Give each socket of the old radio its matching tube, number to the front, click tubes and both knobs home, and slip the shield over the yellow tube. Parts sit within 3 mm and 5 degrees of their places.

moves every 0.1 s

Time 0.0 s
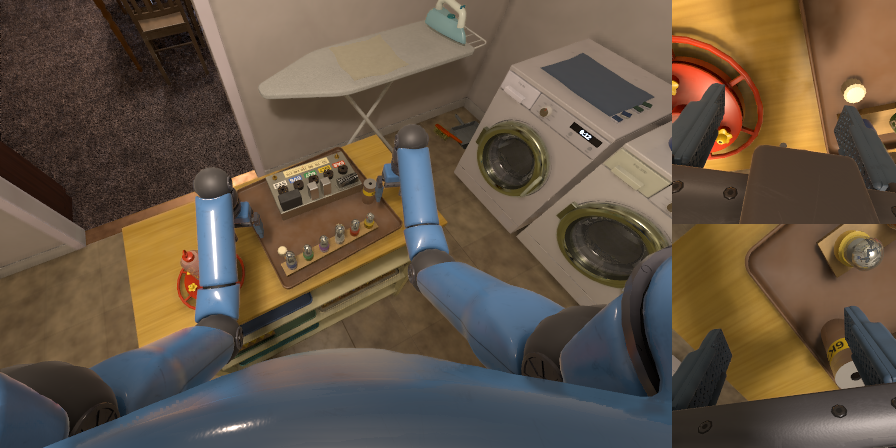C560 R552683377500600500401500490094e556639299 L440683343500600500599500510094e449649268

R500500500500500500460
R502497495500500500460 L502500496501500500500
R504492487500500500460 L506499489502500500500
R508487475503500500500 L511500477503500500500
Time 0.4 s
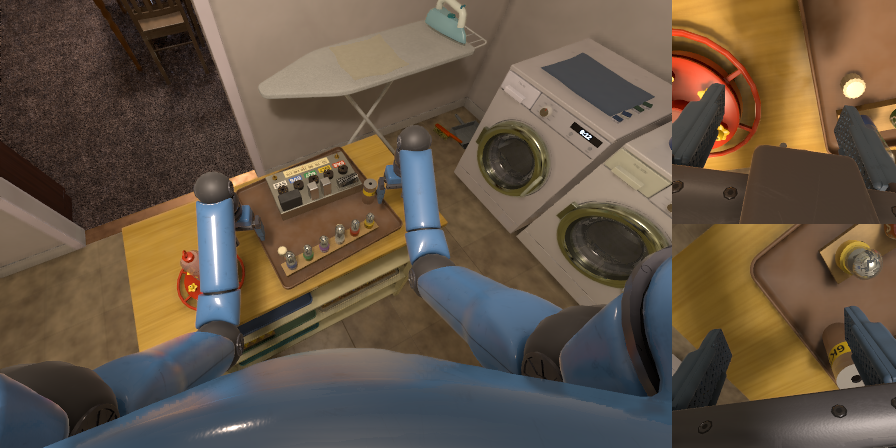C560 R553681373500600501401500490089e557640296 L442683340500600502599500510094e449650264

R513480464507500500500 L516500464503500500500
R513480464509500500460 L517500453503500500500
R509485473508500500500 L515500447503500500500
R505492485505500500500 L510501446
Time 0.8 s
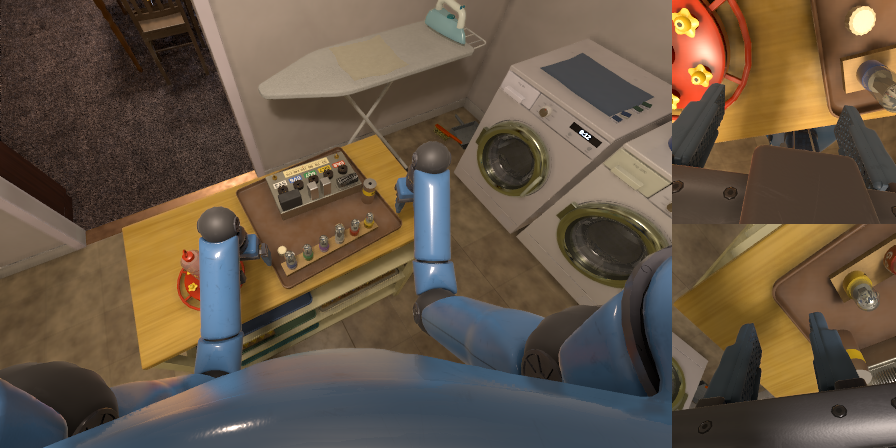C560 R558673361500599513401501490042e558648282 L448683319500600507599500510094e451654245

L504502446499500500500
L498502446497500500500
R499500502 L493502446497500500500
L488502447496500500500
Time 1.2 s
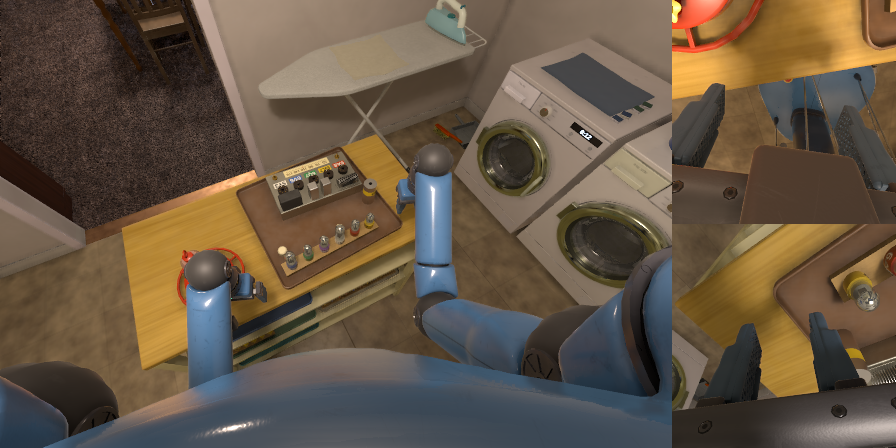C560 R558673360500599514401501490042e559649279 L447684294500600504599500510094e453652219

L485501450495500500500
L486500460
L489500475
L494501488
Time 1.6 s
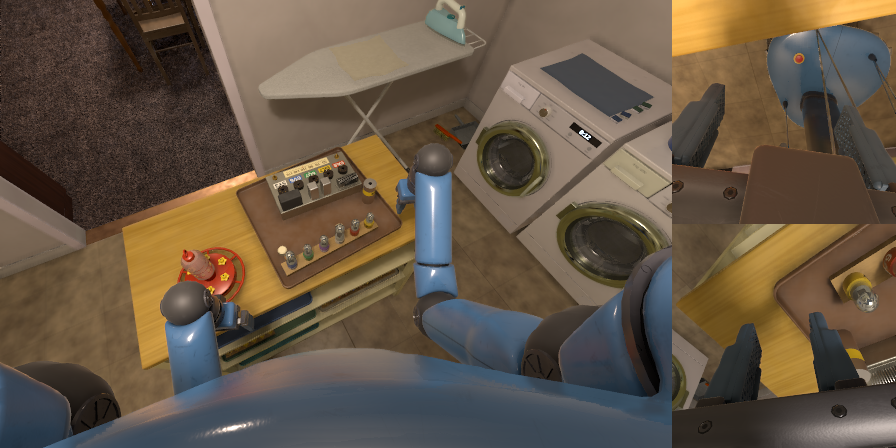C560 R558673360500599514401501490042e559649280 L442684280500600501599500510094e460648206

L498501496499500500500
L499500500
hold
hold
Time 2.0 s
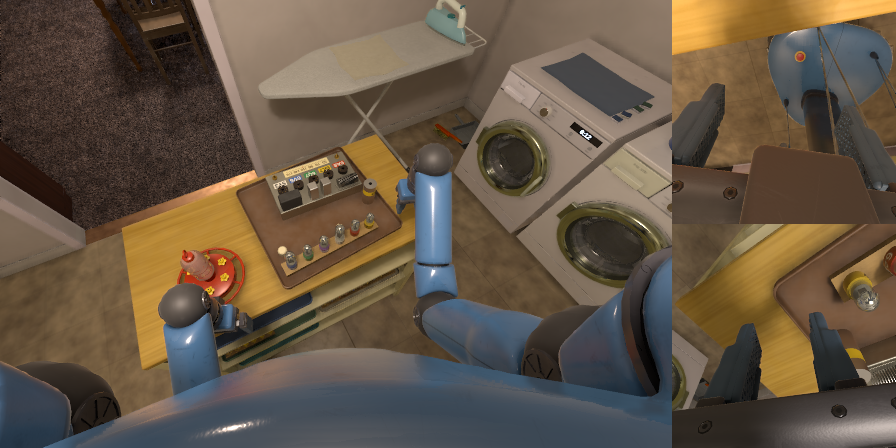C560 R558673360500599514401501490042e559649279 L441684279500600500599500510094e461647204

B501500504
B504500515
B508501529
B512501543
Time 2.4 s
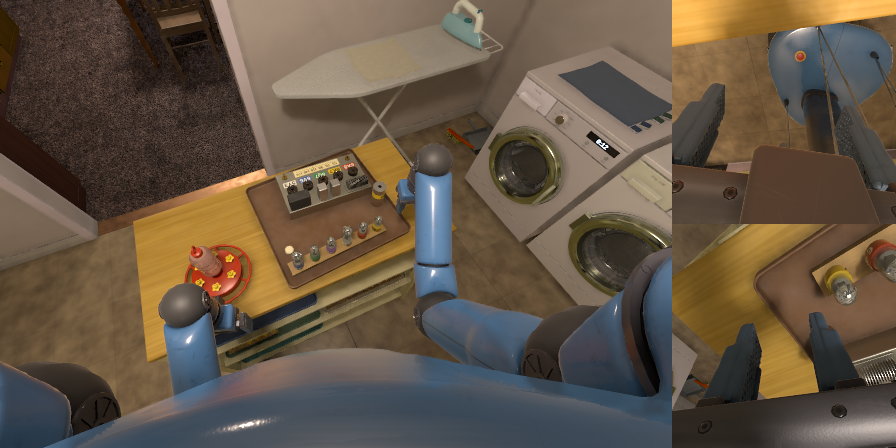C560 R558673360500599514401501490042e559649279 L441684279500600500599500510094e460647205

B515502554
B517502562
B518502568
B518502571
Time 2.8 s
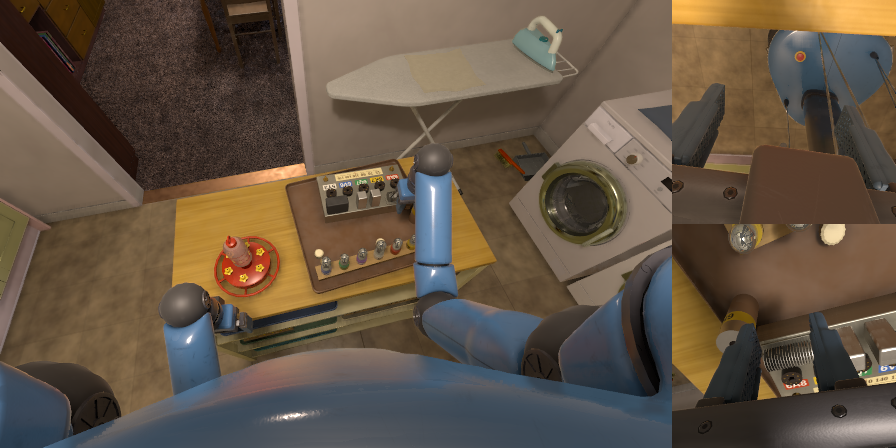C560 R558673360500599514401501490042e561649276 L441684279500600500599500510094e460647204

B518503570
B517503566
B516502559
B513501550
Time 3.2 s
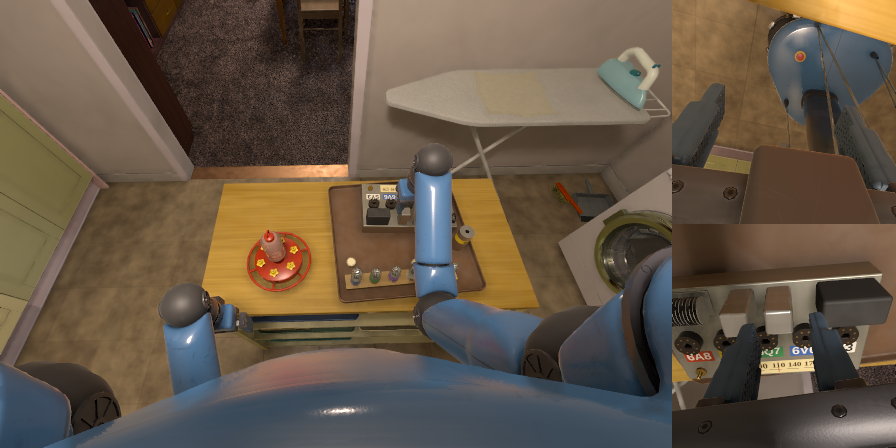C560 R558673360500599514401501490042e560649277 L442684279500600500599500510094e461647204

B510501538
B506500525
B503500510
hold
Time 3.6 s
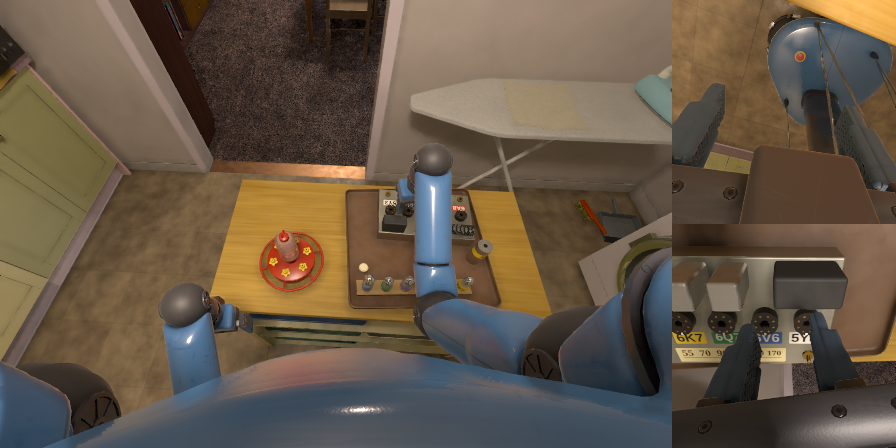C560 R558673360500599514401501490042e559649279 L442684279500600500599500510094e461647204

hold
hold
hold
hold
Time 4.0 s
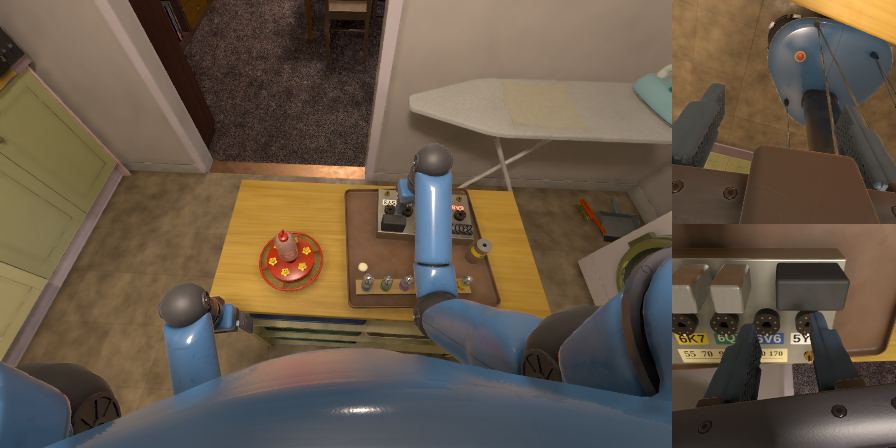C560 R558673360500599514401501490042e559649279 L441684279500600500599500510094e460647204

R501501494
R504502485501500500500
R507503472502500500500
R510505461
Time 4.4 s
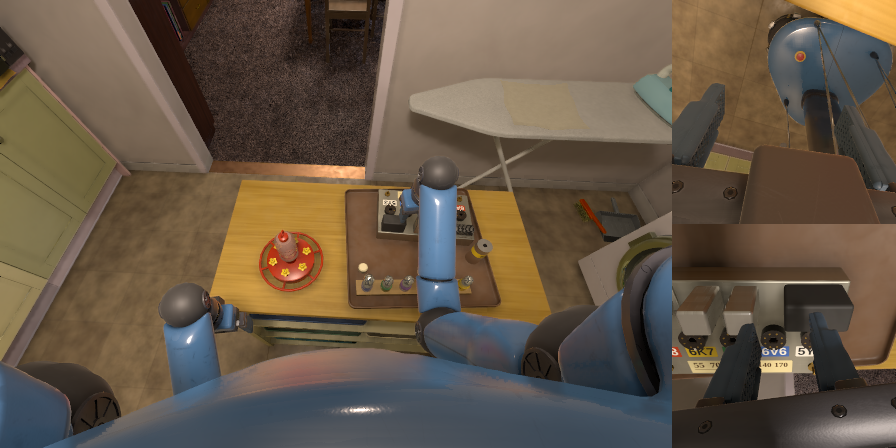C560 R560674351500599515401502490042e559651272 L441684279500600500599500510094e460647204

R512507454500500499500
R513508451
R512508450499500499500
R512508451497500499500
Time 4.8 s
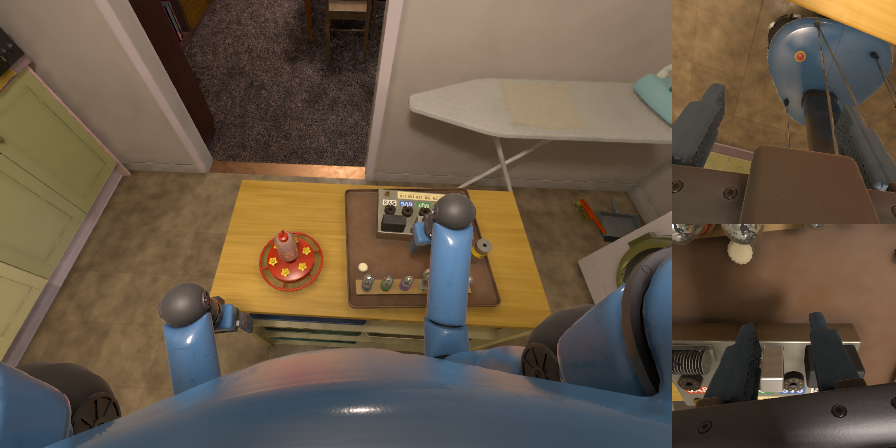C560 R566678329501599515401503490042e559654251 L441684279500600500599500510094e460647205

R512508455496500499500
R511507460496500500500
R508505471
R505503483498500500500
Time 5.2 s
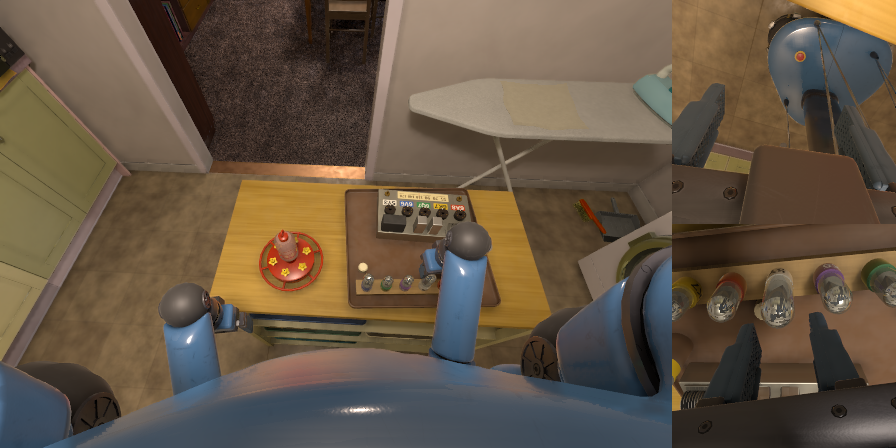C560 R570680314501599511401502490042e557653236 L441684279500600500599500510094e460647205

R502501492
hold
hold
hold
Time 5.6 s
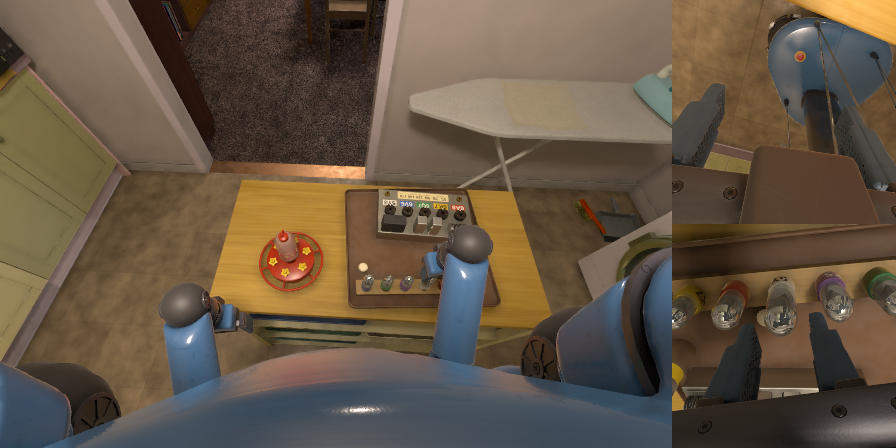C560 R570681312501600510401502490042e557653234 L441684279500600500599500510094e460647204

R500504501499500500500
R501510501497500500500
R501519502494500501500
R501527503492500501500
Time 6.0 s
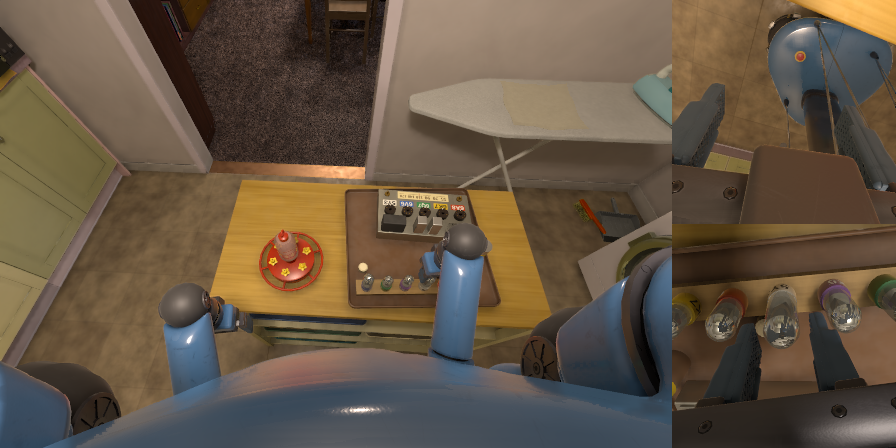C560 R571687313500600503401501490042e557653236 L441684279500600500599500510094e460647205

R501530503
R501529502
R501522499
R500512499500500500500
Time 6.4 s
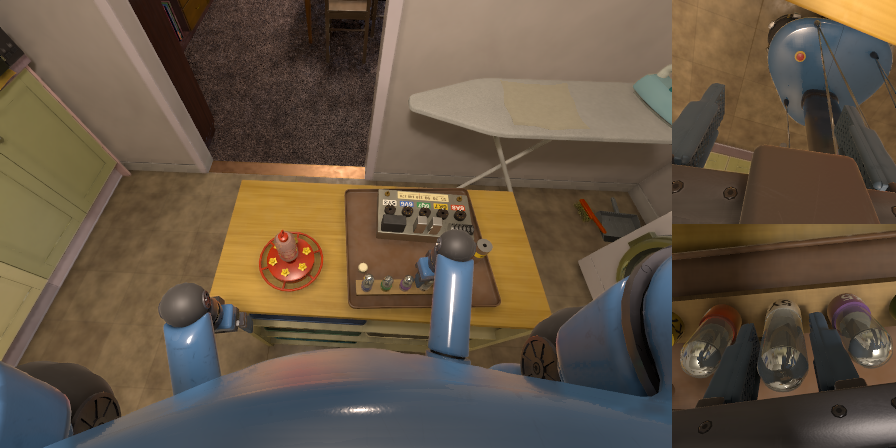C560 R571698314500600500401500489042e557653236 L441684279500600500599500510094e460647204

R500505500
hold
hold
hold
